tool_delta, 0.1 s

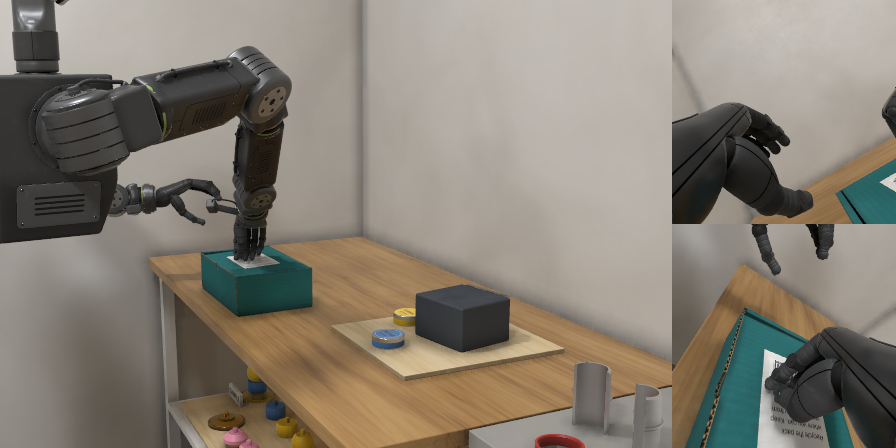R -198 374 1662, -12 98 13, -10 -14 98, 0, tips 12 40 99, 21 41 105, 3 37 103, -10 41 102, -24 44 92. L -278 295 1779, 80 59 9, -55 79 -26, 50, tips 12 -8 104, 17 -70 106, 3 -70 106, -10 -71 102, -23 -73 92. Base. Camera 464, 0 18 98, 100 1 0

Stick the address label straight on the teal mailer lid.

R508526502500500500501t496495502i501499500m500504502r500501501l500500500 L482493485500500500501t500500500i500500500m500500500r500500500l500500500 B500500500
